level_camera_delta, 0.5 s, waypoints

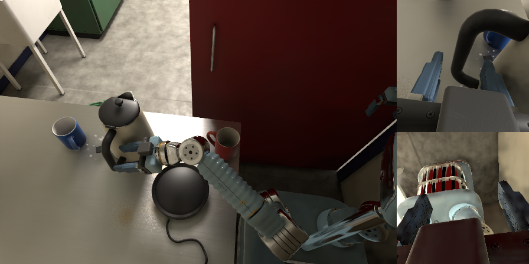R 730 769 587, 0 100 0, 99 0 -13, 94. L -220 640 322, -95 31 4, 5 0 100, 54. Camera 1666, 0 84 54, 100 0 0

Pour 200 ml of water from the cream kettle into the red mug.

R500500500 L448517503500499500500
